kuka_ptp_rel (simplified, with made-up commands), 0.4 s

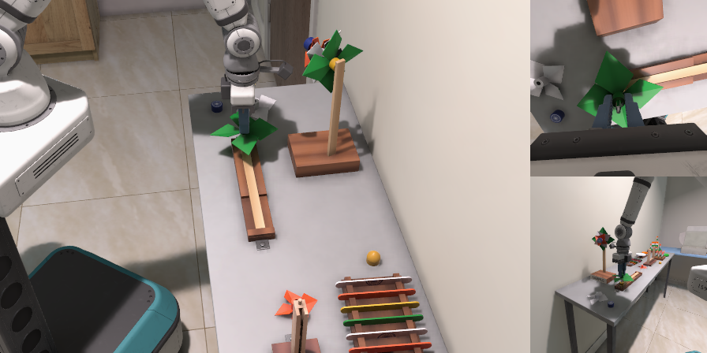R joints 53 39 119 0 22 7, 332 -365 88, 1 -1 -100, -87 -48 0, 18. Torso joints 540. Base. Camera -632 -935 1037, 63 34 -70, 48 -88 0

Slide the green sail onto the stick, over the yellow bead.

PTP_REL {A1 -0.01, A2 3.37, A3 -0.57, A4 0.03, A5 -2.81, A6 -0.01}
GRIP(14.6)
